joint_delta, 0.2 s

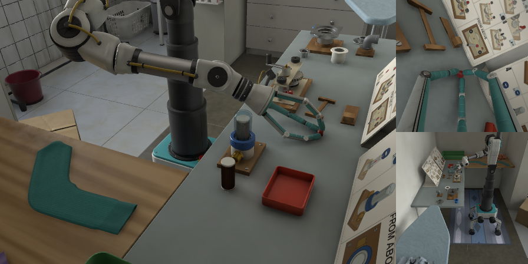R joints -10 53 -13 105 -158 17 -92, 575 -307 838, 88 19 -44, 39 -80 45, 14, tips 0 -16 200, 7 4 200, -14 8 200. Torso joints 433. Base. Camera 694 -1132 1377, -41 72 -56, 88 47 -5

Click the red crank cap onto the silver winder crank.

R500501500501501501500486t500505498i495497497m506496498 B500500500
